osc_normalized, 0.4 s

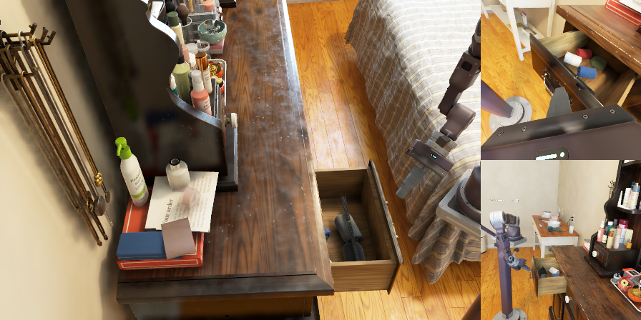R 309 -58 150, 12 74 -67, 90 20 38, 0. Camera 35 766 1146, 51 -46 -73, -71 -70 -7

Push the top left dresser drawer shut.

[0.028, 0.045, -0.195, 0.047, -0.079, -0.136, 1.00]
